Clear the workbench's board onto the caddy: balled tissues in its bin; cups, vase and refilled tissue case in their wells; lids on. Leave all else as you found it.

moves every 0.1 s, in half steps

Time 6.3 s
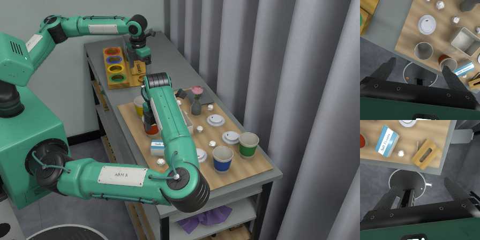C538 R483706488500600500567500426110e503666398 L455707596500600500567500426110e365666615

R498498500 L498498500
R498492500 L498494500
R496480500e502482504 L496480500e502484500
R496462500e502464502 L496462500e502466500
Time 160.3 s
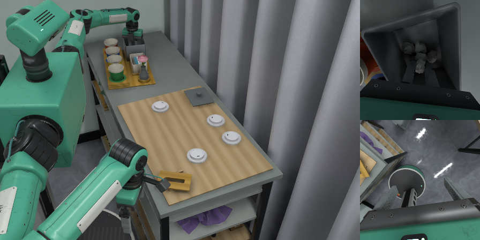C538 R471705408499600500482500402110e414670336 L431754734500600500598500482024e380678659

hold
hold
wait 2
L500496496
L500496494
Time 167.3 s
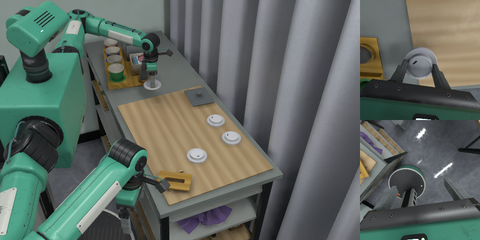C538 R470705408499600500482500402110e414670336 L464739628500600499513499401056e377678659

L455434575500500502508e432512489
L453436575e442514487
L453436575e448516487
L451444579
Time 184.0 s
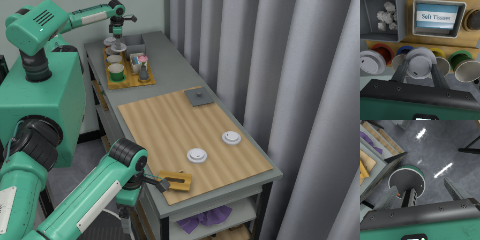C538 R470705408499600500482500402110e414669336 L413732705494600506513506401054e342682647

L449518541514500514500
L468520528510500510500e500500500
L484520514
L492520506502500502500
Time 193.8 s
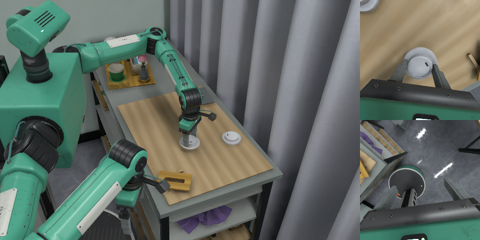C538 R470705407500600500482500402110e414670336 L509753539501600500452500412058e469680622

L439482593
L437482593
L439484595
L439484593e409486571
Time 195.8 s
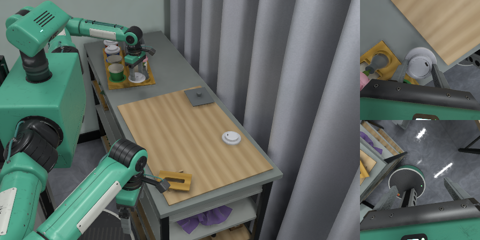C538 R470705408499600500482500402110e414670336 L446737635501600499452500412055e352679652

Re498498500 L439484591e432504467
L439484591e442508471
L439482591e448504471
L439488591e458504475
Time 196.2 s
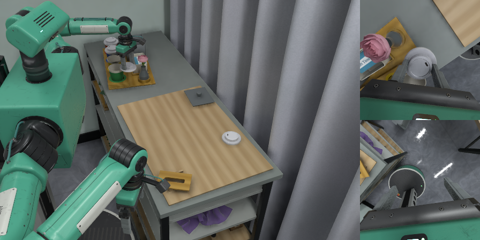C538 R470705408499600500482500402110e414670336 L432734656500600499452500412055e339681646

L443486587e462500477
L451490569e474500484
L465490550e484496490
L482496526e494500496
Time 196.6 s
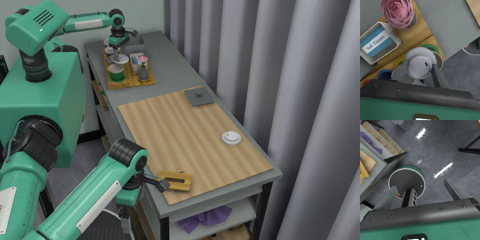C538 R470705408499600500482500402110e414669336 L422732671500600500452500412055e334681642

L494496508
hold
hold
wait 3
L500498496
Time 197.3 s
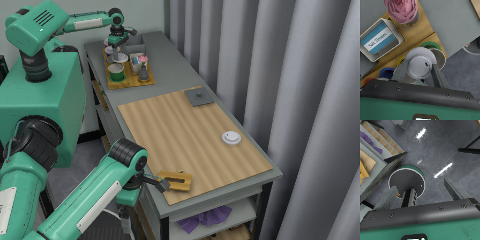C538 R470705408499600500482500402110e414669336 L421731673500600500452500412055e334681642

hold
hold
hold
L488502514506500502500
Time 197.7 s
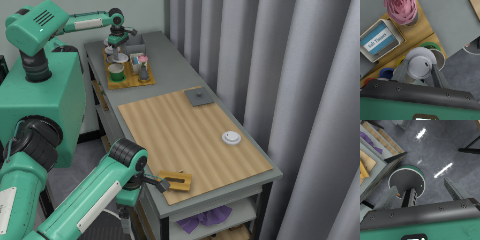C538 R470705408499600500482500402110e414669336 L421731672500600500452500412055e334681642

L476504532510500506500
L461508551516500510500
L455510561520500514500e492486496
L463516552518500512500e498496498
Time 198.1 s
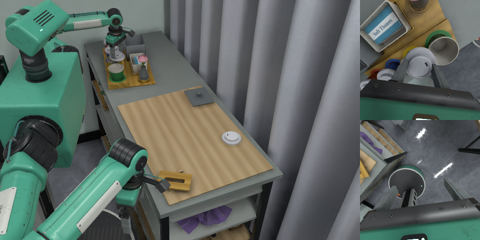C538 R470705408499600500482500402110e414670336 L415733682493599510452506413055e332678641

L476520532512500508500e496498498
L488522514
L492520506
L492510510
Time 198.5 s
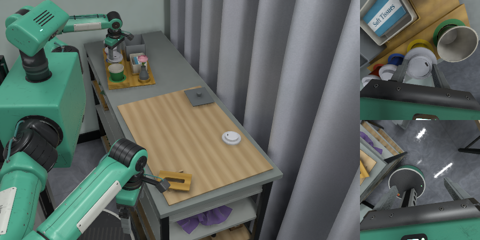C538 R470705408500600500482500402110e414669336 L412738687490598515451508413056e332678641

L486506518500498498500
L488506516488498490508
L492510506476500484508
L498510498478500486508
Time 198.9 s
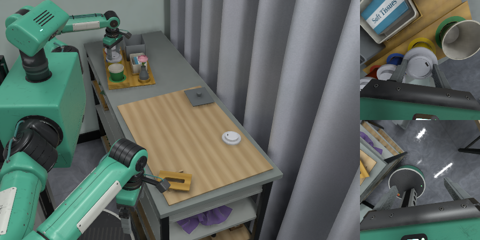C538 R470705408500600500482500402110e414669336 L409740689496600507452504412059e331679640

L502508494486500490500
L502504494494500494508
L500502496498500498500
hold
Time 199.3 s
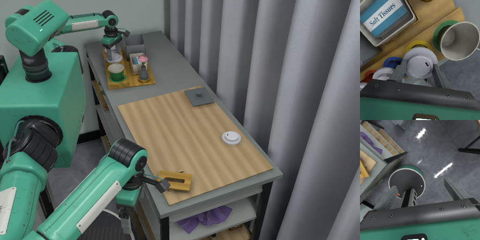C538 R470705408500600500482500402110e414669336 L410741689501600501453501412059e331681640

L498504498498500500508
hold
hold
L498510498e504508502
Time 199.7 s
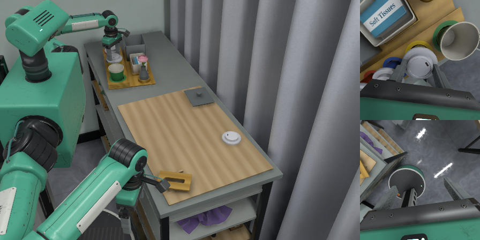C538 R470705408500600500482500402110e414669336 L410741689501600500453501412060e331681640

L498518498e504510502
L498526498
L498530498
L500530498
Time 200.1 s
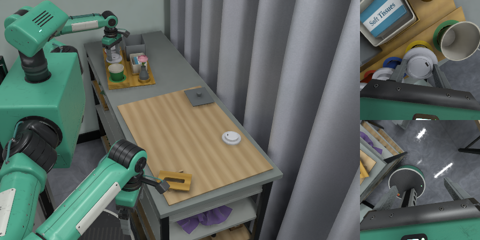C538 R470705407500600500482500402110e414669336 L410741689501600501453501412060e331682640

hold
hold
L498524498
L498516498
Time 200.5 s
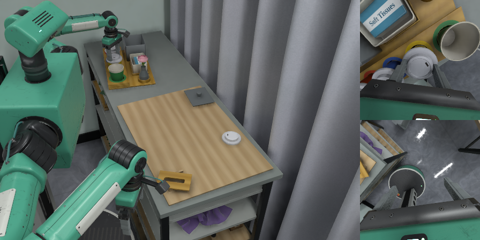C538 R470705407500600500482500402110e414670336 L410741689501600501453501412060e331682640

L498508500
L500502500498500502514
L500500498
L500496498
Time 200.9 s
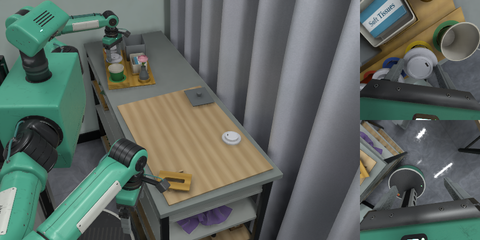C538 R470705408499600500482500402110e414670336 L410741689500600500453500412074e331681640

L500476496
L504458492
L522450476e506500504
L543452459
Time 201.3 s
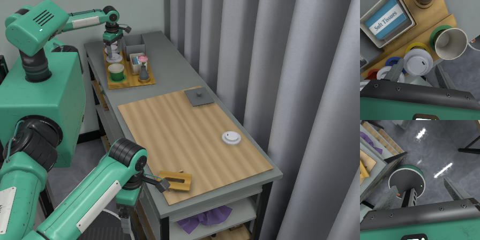C538 R470705408500600500482500402110e414669336 L414733685500600500453500412074e332680641

L561456443
L571462433500500498497
L577464427
L577466425e550502529
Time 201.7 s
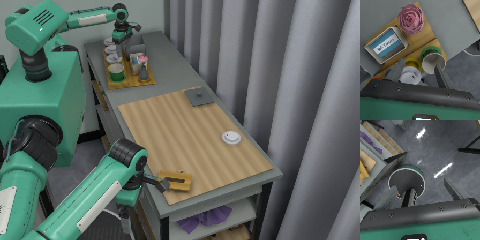C538 R470705408499600500482500402110e414669336 L429725672500600500453501412071e338679645

L577476423498500500497
L579486423
L579496423
L581500421
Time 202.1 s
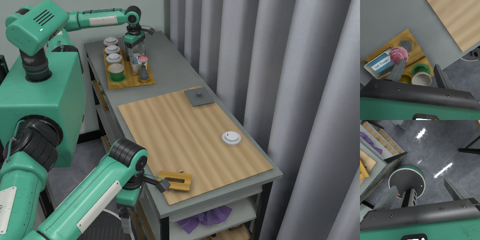C538 R471705408499600500482500402110e414669336 L446723656500600500453500412068e352678652

L579508423
L579514423
L579518423
L579518423
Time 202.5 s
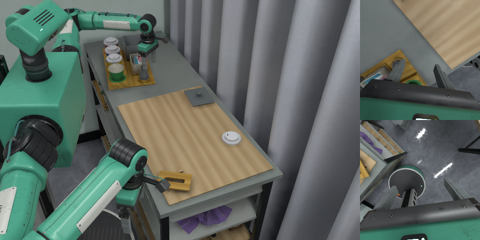C538 R470705408500600500482500402110e414669336 L463726639500600500453500412068e370676658

L577520425
L577518425
L579518423
L579518423
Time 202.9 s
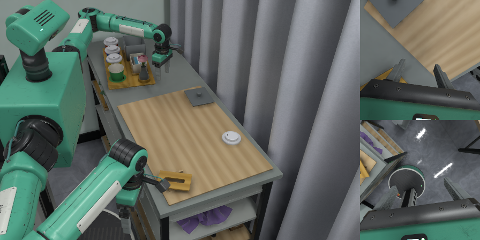C538 R470705408500600500482500402110e414669336 L481730624500600500453500412068e392675660

L579520425
Re502500502 L577520425e610498483
L577518425
L579516425
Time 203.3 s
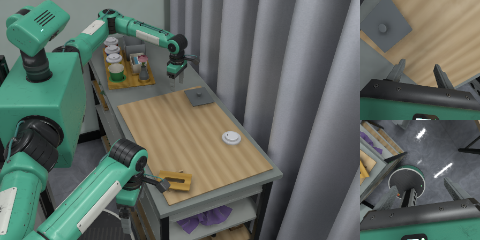C538 R470705408500600500482500402110e414669336 L498735608500600500453500412068e415675657

L577520423
L577520423
L577518425
L579518425e601504443
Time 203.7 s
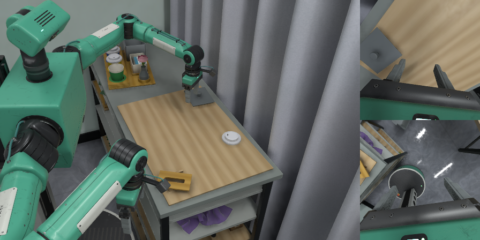C538 R471705408499600500482500402110e414669336 L513738594500600500453500412068e437677648

L579520425e595504439
L577518425e589508435
L577518425e583512431
L577518425e583510423
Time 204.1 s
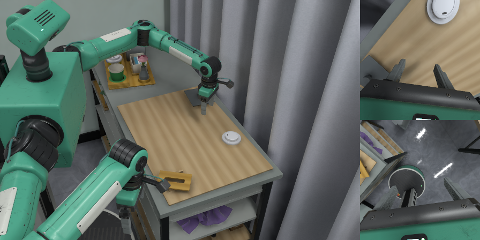C538 R471705407500600500482500402110e414669336 L532743576499600500453499412068e457679634

L577520425
L577520427502502498500
L579516427
L575518431500500498500
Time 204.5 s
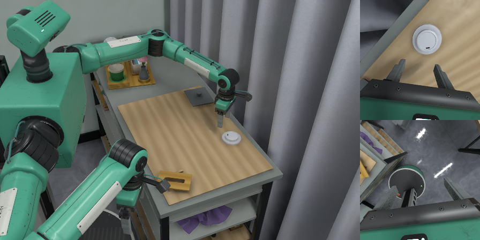C538 R471705407500600500482500402110e414670336 L547747562500600500452500412068e473681616

L559514445
L541510461
L520502482
L506500496
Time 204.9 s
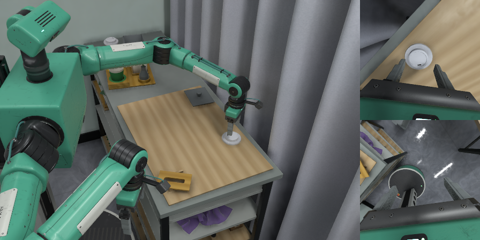C538 R471705407499600500482500402110e414670336 L557750552500600500452500412068e480684604

hold
hold
hold
hold
L496498504
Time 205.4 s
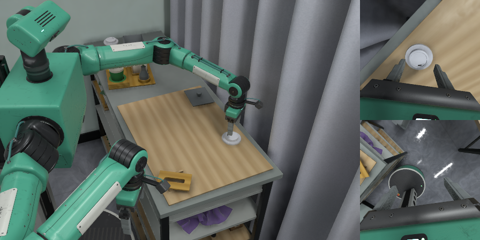C538 R470705407499600500482500402110e414670336 L557750553500600500452500412068e480684604

hold
L498498504
hold
hold
hold
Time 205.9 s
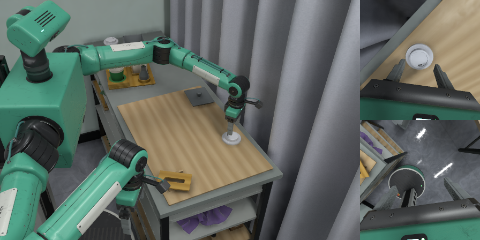C538 R471705407499600500482500402110e414670336 L557750553500600500452500412068e480684604

L496514504
L496532506
L496544506e502518492
L498546504
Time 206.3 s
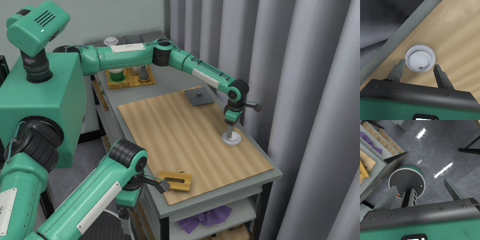C538 R471705407499600500482500402110e414670336 L557756554500600500452500412068e480686604

L496540502
L496530502500500500497
L498514500
L498506500500500500497
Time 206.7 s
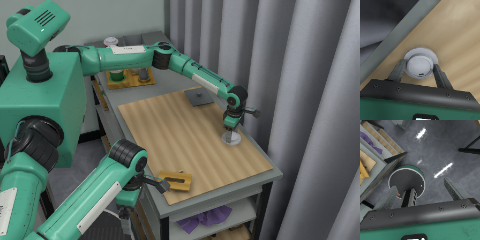C538 R471705407499600500482500402110e414669336 L557762554500600500452500412065e479689603

hold
L498502502500500500497
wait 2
L498502502500500500497
L498498502
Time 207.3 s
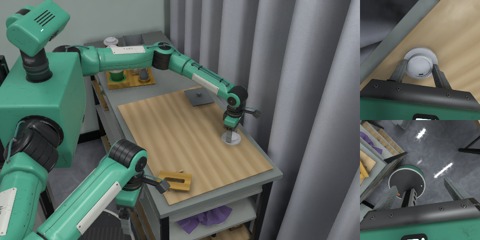C538 R470705407500600500482500402110e414669336 L557762554500600500452500412059e480690603

L496480504
L490462508
L470454524
L447462541500500500497e469476562
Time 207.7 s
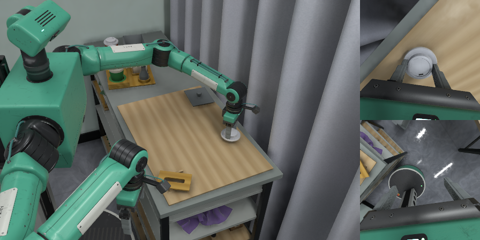C538 R471705407499600500482500402110e414669336 L554757555500600500452500412057e478687607

L429472559500498500496e455478579
L415478569500498500508e441484589
L409480573e429490591
L409482573498500502508e425490585
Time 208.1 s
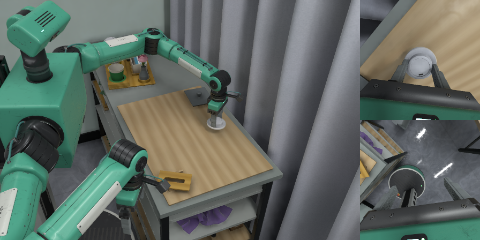C538 R471705407499600500482500402110e414669336 L540752567501600500453501412056e465683626

L409484573e425488577
L409484573e417488575
L409480573e413488569
L409480575
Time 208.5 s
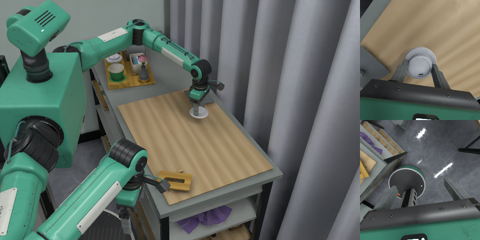C538 R471705407499600500482500402110e414669336 L519748584500600500453500412055e447680642

L407482575
L409482573
L411480573
L409482571
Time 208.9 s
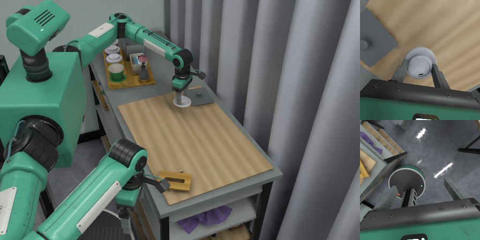C538 R470705408499600500482500402110e414669336 L500744599500600500453500412055e425678654

L409482571
L409482573
L409482573
L409482571
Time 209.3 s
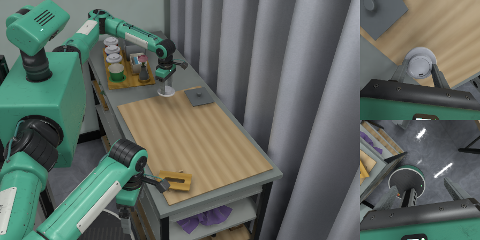C538 R470705408499600500482500402110e414669336 L481741614500600500453500412055e400677659

L411480571
L411482571e382496496
L409482571e382500490
L409482571e382502482
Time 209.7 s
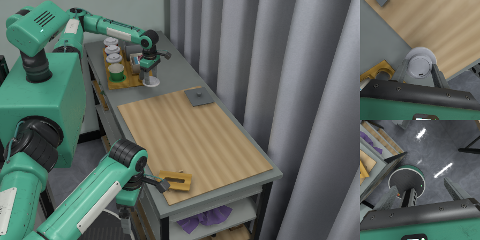C538 R470705408499600500482500402110e414670336 L462737629500600500453500412055e373676658

L409480571e388500475
L409482571e394500469
L411482571e400502463
L413482569e411502461
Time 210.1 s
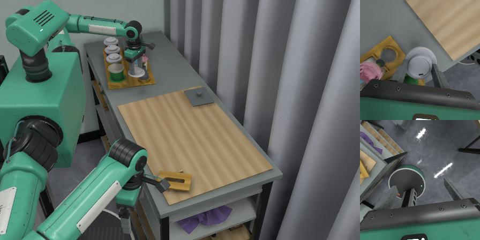C538 R470705408499600500482500402110e414669336 L443734644500600499453500412055e350676651

L429486555e430502467
L449490539
L474494520
L490496508
